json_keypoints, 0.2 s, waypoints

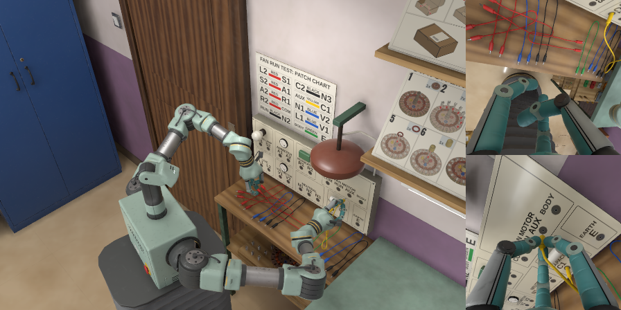R 711 -155 219, 98 22 2, 2 1 -100, 6, tips 0 -13 146, 8 4 147, -10 5 146. L 489 98 229, 22 -15 -96, 79 -55 26, 29, tips 0 -29 102, 17 -10 147, -17 -10 146. Base. Camera -242 -1092 1551, 36 69 -63, 85 -51 -7
{"right": {"points": [593.7, -181.7, 216.7, 710.5, -155.3, 232.0, 711.0, -155.2, 205.9], "thumb": [0.0, -12.8, 145.9], "index": [8.1, 4.3, 146.5], "middle": [-9.9, 5.2, 146.1]}, "left": {"points": [463.2, 115.6, 344.9, 508.7, 84.7, 235.5, 470.1, 111.5, 222.7], "thumb": [0.0, -28.7, 102.1], "index": [16.7, -9.5, 146.5], "middle": [-16.7, -9.6, 146.2]}, "base": [0.0, 0.0, 0.000]}

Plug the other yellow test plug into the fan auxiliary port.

{"right": {"points": [607.3, -175.4, 216.6, 724.6, -150.6, 228.2, 724.8, -150.5, 208.2], "thumb": [1.0, 3.5, 136.8], "index": [-10.1, -7.9, 133.4], "middle": [8.4, -6.9, 132.9]}, "left": {"points": [463.5, 115.6, 344.9, 508.7, 84.7, 235.4, 470.5, 111.4, 222.7], "thumb": [0.0, -28.6, 102.2], "index": [17.0, -9.7, 146.6], "middle": [-17.1, -9.9, 146.5]}}
